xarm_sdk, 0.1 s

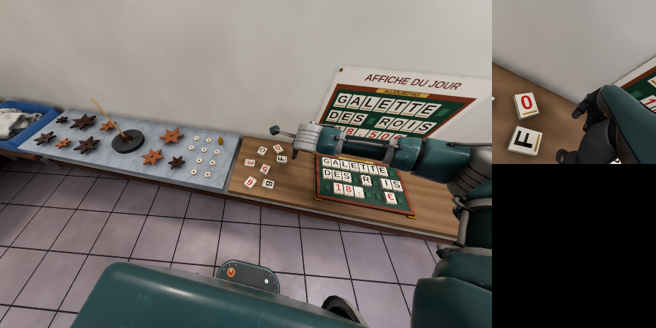R 582 -100 940, 5 -1 -100, 98 -20 5, 32, tips 15 14 125, 15 79 125, 6 44 74, -10 40 66, -22 40 59. Base. Camera 124 11 1464, 55 12 -82, 21 -98 0
arm.set_servo_cartesian([582.4, -99.7, 940.4, 177.2, 0.1, 78.7])
arm.set_gripper_position(284)
arm.move_thumb(15.5, 14.4, 124.6)
arm.move_index(15.2, 79.3, 125.4)
arm.move_middle(5.8, 43.6, 73.7)
arm.move_ring(-10.0, 40.3, 65.8)
arm.move_little(-21.8, 39.6, 59.0)
base.move(0.0, 0.0, 0.0)

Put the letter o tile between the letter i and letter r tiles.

arm.set_servo_cartesian([588.8, -39.7, 938.8, 178.4, 0.0, 76.2])
arm.set_gripper_position(286)
arm.move_thumb(15.3, 14.4, 124.6)
arm.move_index(15.1, 78.9, 125.4)
arm.move_middle(5.7, 43.7, 73.8)
arm.move_ring(-10.1, 40.9, 65.4)
arm.move_little(-21.6, 39.6, 59.0)
base.move(0.0, 0.1, 0.0)
